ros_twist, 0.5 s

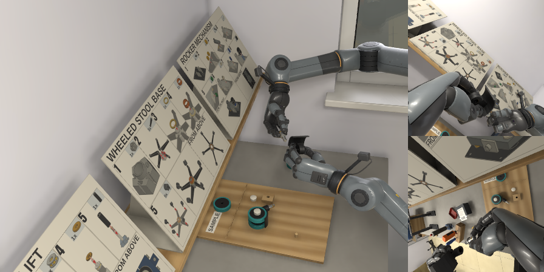R 588 -151 1156, -24 96 -10, 42 1 -91, 0, tips 17 38 124, 25 59 125, 6 51 121, -13 42 59. L 557 -38 1173, 23 -97 -6, -96 -21 -19, 8, tips 17 -34 123, 24 -58 125, 6 -58 124, -14 -43 57. Base. Camera 715 948 1956, 8 -81 -59, -99 -3 -10

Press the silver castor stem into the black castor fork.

right_twist: {linear: {x: 0.001, y: 0.003, z: 0.018}, angular: {x: 0.08, y: 0.04, z: -0.02}}
right_gripper: {position: 0.000}
right_thumb: {thumb_x: 0.000, thumb_y: 0.000, thumb_z: 0.000}
right_index: {index_x: 0.000, index_y: 0.000, index_z: 0.000}
right_middle: {middle_x: 0.000, middle_y: 0.000, middle_z: 0.000}
right_ring: {ring_x: 0.000, ring_y: 0.000, ring_z: 0.000}
left_twist: {linear: {x: 0.005, y: -0.008, z: 0.013}, angular: {x: -0.08, y: -0.01, z: 0.01}}
left_gripper: {position: 0.000}
left_thumb: {thumb_x: 0.000, thumb_y: 0.000, thumb_z: 0.000}
left_index: {index_x: 0.000, index_y: 0.000, index_z: 0.000}
left_middle: {middle_x: 0.000, middle_y: 0.000, middle_z: 0.000}
left_ring: {ring_x: 0.000, ring_y: 0.000, ring_z: 0.000}
cmd_vel: {linear: {x: 0.000, y: 0.000}, angular: {z: 0.000}}
